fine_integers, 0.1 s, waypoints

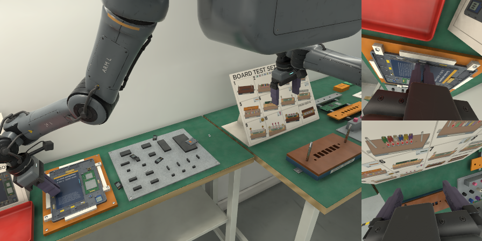R 238 -351 175, 1 -20 -98, -4 -98 20, 94. L 345 534 31, 0 -38 -93, 100 0 0, 9. Base. Camera -362 405 587, 78 -38 -49, -46 -89 -6
23849,-35064,17451,29350,-584,166,9400,34539,53392,3148,20086,20108,-3923,931,0,0,0

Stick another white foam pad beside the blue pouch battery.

23838,-35078,17523,29382,-682,166,9400,34499,53364,3179,20121,20084,-3920,29,69,-1,3
